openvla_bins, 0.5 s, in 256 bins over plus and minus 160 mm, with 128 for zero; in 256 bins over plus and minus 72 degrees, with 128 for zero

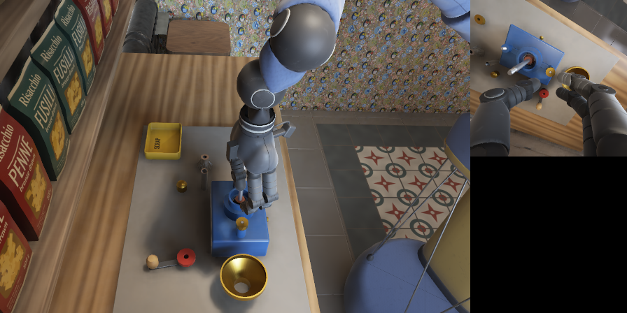R 23 71 790, -7 69 72, 44 67 -60, 29, tips 0 -26 177, 15 25 178, -15 25 178. Camera 843, 7 -69 -72

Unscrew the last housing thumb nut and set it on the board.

124 174 173 128 128 129 48 128 128 128 128 128 128 128 128 128
